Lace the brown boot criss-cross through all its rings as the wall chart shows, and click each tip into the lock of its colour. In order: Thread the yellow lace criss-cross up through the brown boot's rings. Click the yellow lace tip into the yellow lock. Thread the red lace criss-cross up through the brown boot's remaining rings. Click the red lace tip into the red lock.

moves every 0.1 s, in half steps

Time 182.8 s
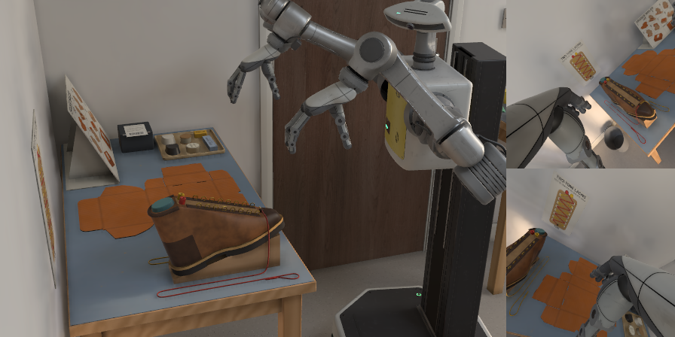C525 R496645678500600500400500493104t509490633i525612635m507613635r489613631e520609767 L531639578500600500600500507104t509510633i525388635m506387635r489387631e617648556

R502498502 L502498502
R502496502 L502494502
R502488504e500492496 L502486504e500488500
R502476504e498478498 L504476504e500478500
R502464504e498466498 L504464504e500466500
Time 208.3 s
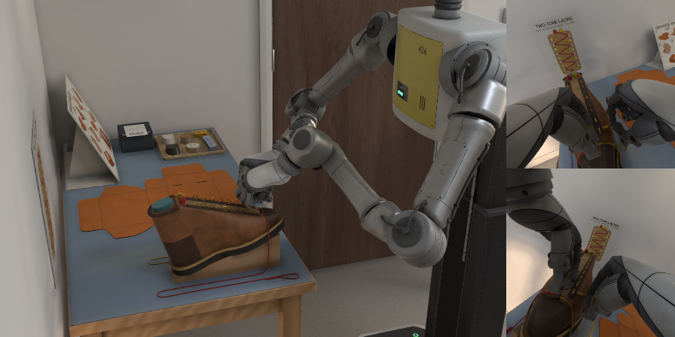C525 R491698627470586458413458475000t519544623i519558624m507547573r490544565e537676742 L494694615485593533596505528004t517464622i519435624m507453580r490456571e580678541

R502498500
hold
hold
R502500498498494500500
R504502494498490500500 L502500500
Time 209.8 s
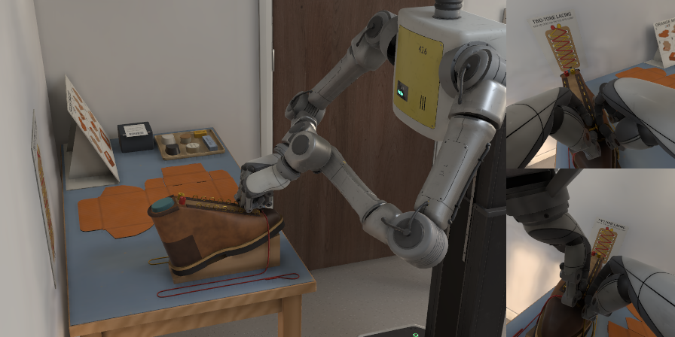C525 R493698622473585456414458471000t519544623i519558624m507547573r490544565e537677739 L494698616487593534596504528004t517464622i519435623m507453580r490456571e581680542

hold
Lt501498500i500502501
Lt501495500i501504500
Li501505500
Lt501495500i500505500
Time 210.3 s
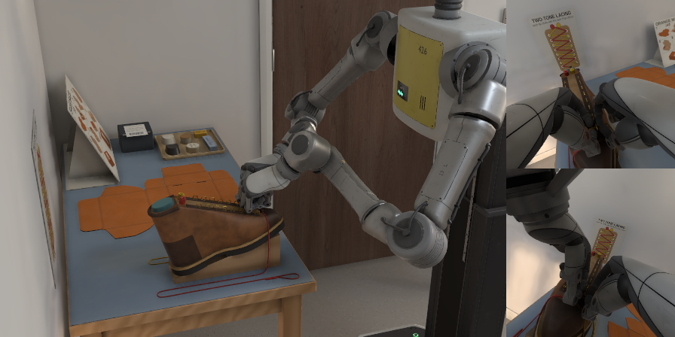C525 R493698622473585456414458471000t519544623i519558624m507547573r490544565e537677739 L494698616487593534596503528000t518460622i520439623m507453580r490456571e581680542

Lt501495500i500504500
Lt501495500i500504500
Lt500499499i500501499
Lt500497498i501505497m500500498r500500498
Lt500496498m500500497r500500497
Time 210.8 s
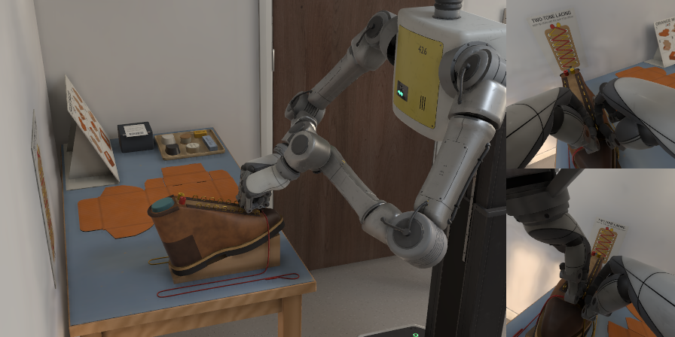C525 R493698622473585456414458471000t519544623i519558624m507547573r490544565e537677739 L494698616487593534596503528000t518457622i519442623m507453580r490456571e581680542

Lt500494498i501506498m500500496r500500497
Lt501493497i501506497m500500497r500500497
Rt500502499i500498499 L502498500t501494498i501505498m500500497r500500497
Rt500501500i500499500 Lt500496498i500503498m500500497r500500497
Rt500499500i500501500 Lm500500497r500500497
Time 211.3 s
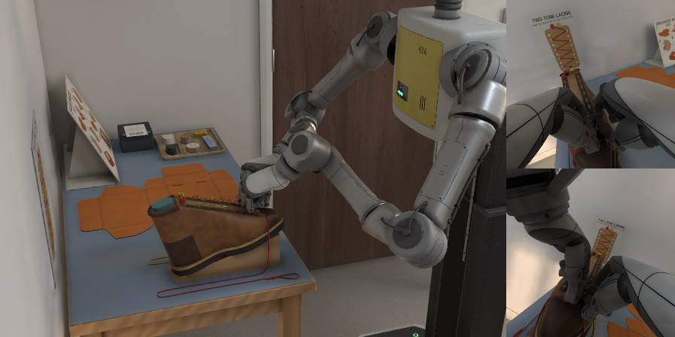C525 R493698622473585456414458471000t518544623i519558624m507547573r490544565e537677739 L494698616487593534596503528000t518457622i520442623m507453574r490456566e581680542

Lm500500497r500499497
Rt500498500i500502500 Li501503499m500499498
Rt500497500i500503500m500500501r500500501
Rt499494500i499505500m500499503r500499504
Rt499494500i499505500m500499505r500499505
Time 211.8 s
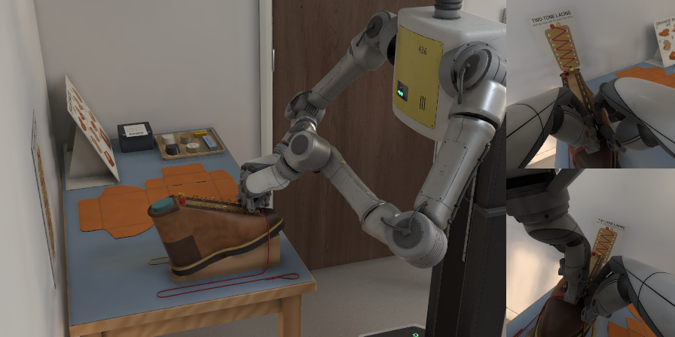C525 R493698622473585456414458471000t518540623i519562624m507547574r490544566e537677739 L494698616487593534596503528000t518457622i520442623m507452571r490455563e581680542

Rm500500505
Rm500500502r500500503
Rt500500499m500500502
Rm500500502
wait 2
R504492502 L502498498498498500500
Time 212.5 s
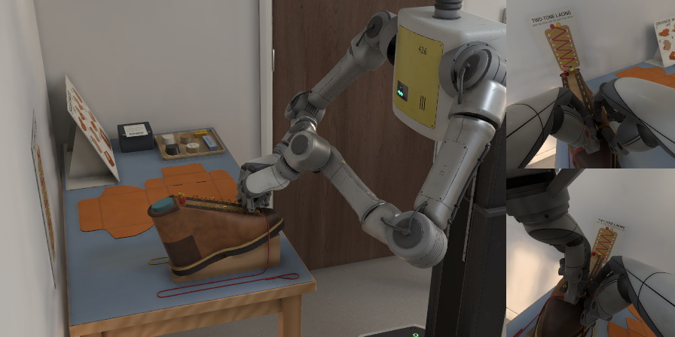C525 R493698622473585456414458471003t517536622i518565624m507547580r490543571e537677739 L494698616487593534596503528000t518457622i520442624m507452571r490455563e581680542

R508480510498500500500e492488508 L504496494494498500500
R510472512496500498500 L508496490492498496500
R510476504492502498500 L508496482496500492500
R508484496490504496500 L507496480498500488500
R506492490488506496500 L504492486494502486500
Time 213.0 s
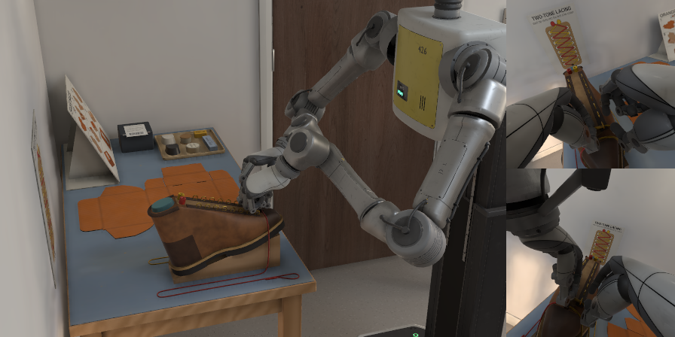C525 R494694623473584452413458474003t517536622i518565624m507547580r490543571e537676740 L495698613490595530596501529000t518457622i520442624m507452571r490455563e580678541

R504496488488506494500 L502490494488504482500
R504498488486504494500 L500490498481504480500m500500499r499499500
R504498488486504496500 L500490498481504480500t501495498i500504498e446464509
R504498488486506496500 L498488498483504480500t501494498i500505498m500500498r500499499
R506496488488504496500 L498486494487502480500t501493497i500506497r500499498
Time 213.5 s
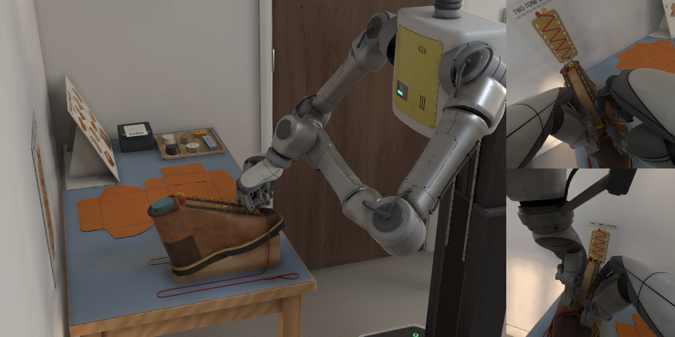C525 R495693619475578443410459484003t517536622i518565624m507547580r490543571e542681737 L496696611508598516596487527000t518457622i519442624m507452570r489454563e568670542

R504496490490504496500 L500488492494500484500t501492497i501507497m500499498
R504498492492504498500 L500490492500498490500t502491496i502508496
Lt501493497i501505497r500500499
R504498498498500500500 L502496500500500498500t501496498i500503498
Lm500501501r500500501
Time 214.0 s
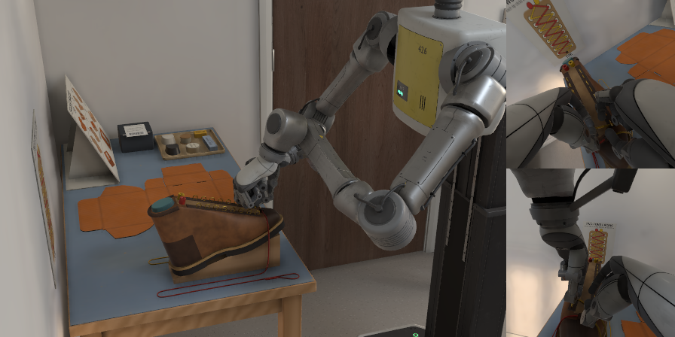C525 R495692617475575439409460488003t517536622i518565624m507547580r490543571e544684736 L496694610517598514594480528000t519457622i519442624m507451568r489454560e565668543

Lm500501502
R502500500498500500500 Lr500501502
R502504498496502498500
R500508496492504494500e508508494
R500512494486508492500e518514492
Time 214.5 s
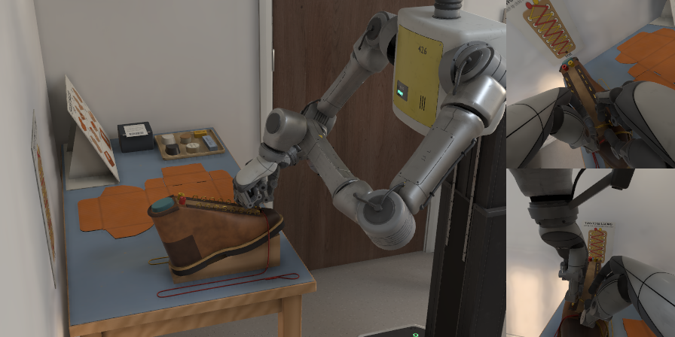C525 R495693617476574437408462491003t517536622i518565624m507547580r490543571e546685736 L496694610517598514594480528000t519457622i519442623m507452570r489455562e564668543

R500514492484508492500
R502514492484508492500
R502512492486506492500
R502508494490504494500
R500504496494504498500
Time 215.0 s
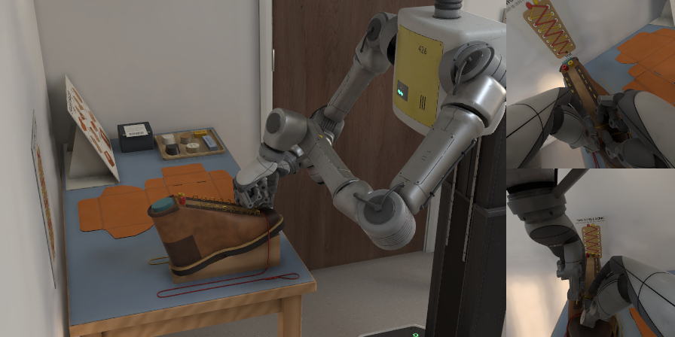C525 R495696614477567429405468501003t517536622i518565624m507547580r490543571e552689733 L496694610517598514594480528000t519457622i519442623m507452570r489455562e564668543

R500502500496502500500
R502502500
Rt500499501
hold
Rt500501501i500496500
Rt501503501i501494500
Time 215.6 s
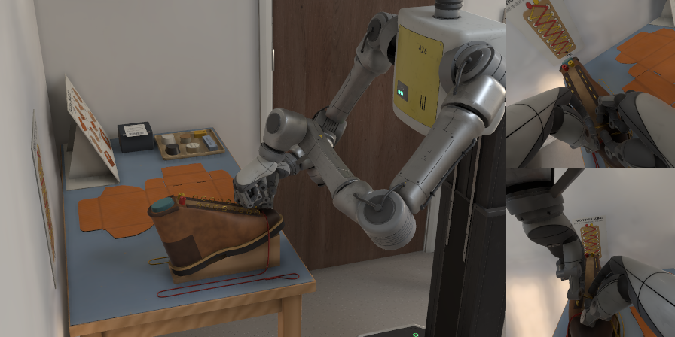C525 R495697614476565428405468503002t518537622i518565624m507547580r490543571e553690733 L496694610517598514594480528000t519457622i519442623m507452570r489455562e564668543

Rt501504501i501494500
Rt501505500i501494499
Rt501505500i501495499
Rt500501500i500498499
Rt500503498i500496498m500500499r500500499
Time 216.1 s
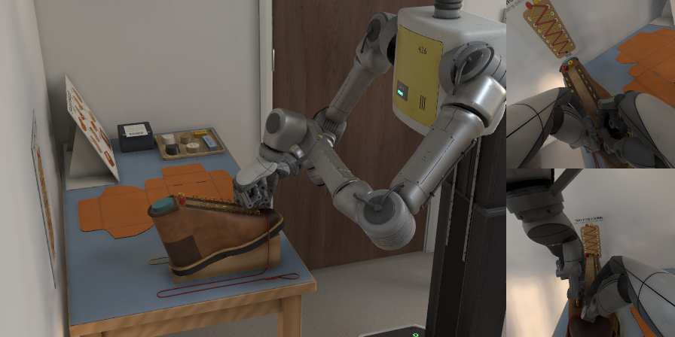C525 R495697614476566428405468502000t518543623i520558624m507547580r490543571e554690733 L495694610517598514594480528000t519457622i519442623m507452570r489455562e564668543

Rt500504497i500495497m500500497r500500497
Rt501505498i501495498m500500496
Rt501506498i501495498r500500497
R502498500t501507498i501494498m500500497r500500497
Rt501508497i501493497m500500497r500500497
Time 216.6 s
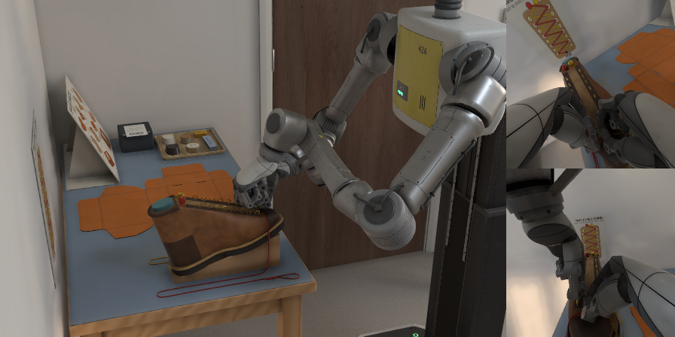C525 R495697614476565428405468502000t518543622i520557624m507547576r490544567e554690733 L496694610517598514594480528000t518457622i519442623m507452570r489455562e564668543

Rt501509496i501492496m500500497r500500497
Rt501510496m500500497r500501497 Lt500498499i500502499
Rt501510496m500500497r500501497 Lt500499500i500501500
Rt501510496m500500497r500501497 Lt500501500i500499500
Rt501510496m500500497
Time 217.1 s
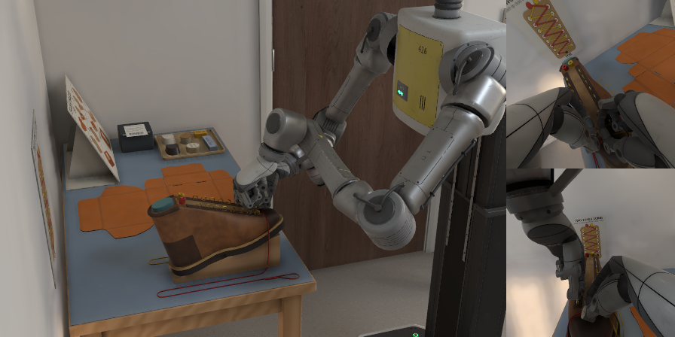C525 R495697614476565428405468502000t518543623i519556624m507547571r490545562e553690733 L496694610517598514594480528000t518457622i519442624m507452570r489455562e564668543

Rt501508497i502493497m500501498r499501498 Lt500502500i500498500m500500501r500500501
Rt501505497i501496498r499502499 Lt499505500i499495500m500499503r500501504
Rr500501500 Lt499506500i499494500m500500505r500501506
Rm500500501r500500501 Lm500500505r500501506
Rr500499502 Lm500499504r500501504
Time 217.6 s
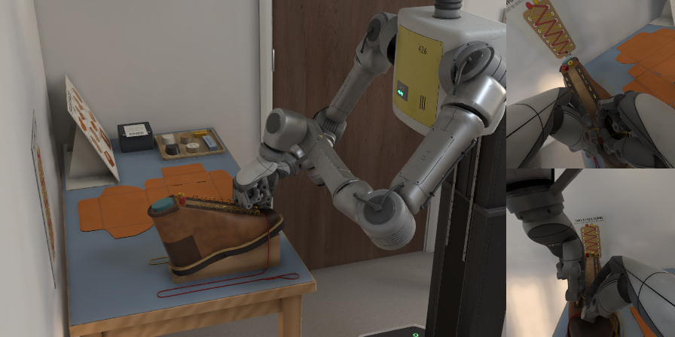C525 R495697614476565428405468502000t518542622i520556624m507548569r489546561e554690733 L496694610517598514594480528003t517463622i519436623m507452575r489456568e564668543

Lm500500502r500501503
Li500498501m500500502
Lm500500502
L502494498m500500502
L500484494502500502500m500500502
